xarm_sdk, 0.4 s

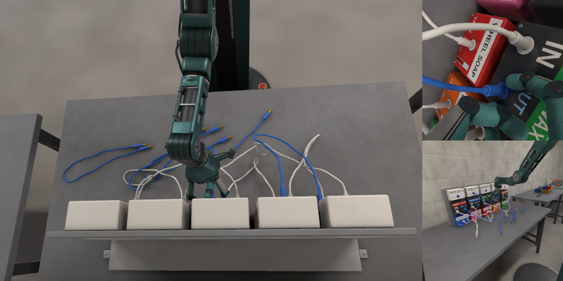R 645 -27 928, 63 15 -76, 78 -9 62, 40, tips 0 29 106, 24 14 150, -23 13 149. Base. Camera 768 66 1799, -33 -10 -94, 1 99 -11
arm.set_servo_cartesian([644.9, -27.3, 927.6, 140.8, -10.1, 91.5])
arm.set_gripper_position(227)
arm.move_thumb(0.0, 29.4, 105.9)
arm.move_index(24.4, 14.1, 150.4)
arm.move_middle(-23.0, 13.3, 149.3)
base.move(0.0, 0.0, 0.0)

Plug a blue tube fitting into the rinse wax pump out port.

arm.set_servo_cartesian([643.9, -27.5, 927.9, 140.7, -10.1, 91.5])
arm.set_gripper_position(200)
arm.move_thumb(0.0, 29.3, 106.0)
arm.move_index(20.4, 12.1, 152.4)
arm.move_middle(-21.2, 12.2, 152.1)
base.move(-0.2, 0.0, 0.0)
